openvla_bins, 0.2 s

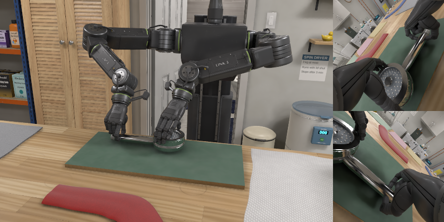R -153 93 1011, -2 94 33, -21 32 -92, 12, tips 14 22 91, 15 54 92, 6 38 53, -9 36 47, -18 35 43. L 7 76 973, -1 94 35, 56 -29 78, 81, tips 13 21 97, 18 -100 98, 3 -101 99, -10 -101 95, -23 -97 79. Camera 446, 2 -94 -33

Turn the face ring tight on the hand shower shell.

128 128 128 128 128 128 0 128 128 128 128 128 128 128 128 128 128 128 128 128 128 128 128 130 128 129 106 120 255 128 121 132 128 131 130 128 130 130 128 135 133 128 131 130
